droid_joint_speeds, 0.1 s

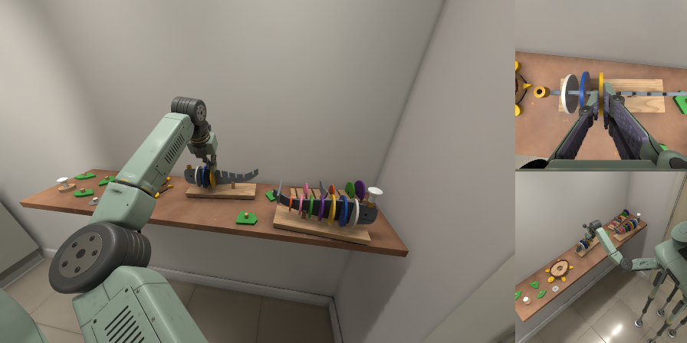R joints -88 101 62 72 94 94 -12, 665 503 138, 41 21 -89, 45 -89 0, 5. Torso joints 603. Base. Head 30 28. Camera 235 46 426, 77 45 -46, 50 -86 0

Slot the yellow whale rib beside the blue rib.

[0.02, -0.03, 0.04, -0.02, 0.00, 0.00, 0.01, 1.00, -0.001, 0.000, 0.000, 0.00, 0.00, 0.00]
